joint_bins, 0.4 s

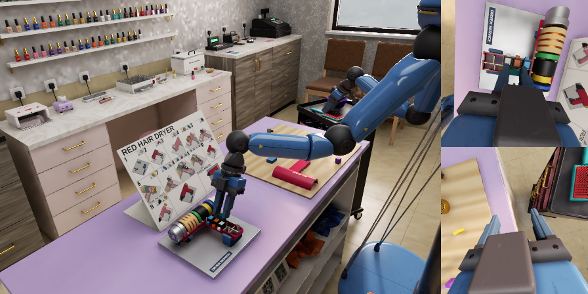R joints 5 2 118 0 -90 0, 533 -255 119, 50 -5 -87, -9 -100 0, 68. L joints 45 36 65 -17 -83 44, 477 705 91, 1 41 -91, 100 0 0, 25. Torso joints 723. Base. Camera -39 1313 730, 57 -68 -46, -78 -63 -4

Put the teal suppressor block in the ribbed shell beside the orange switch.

128 128 129 128 128 128 184 129 127 127 128 130 128 0 128 128 128 128
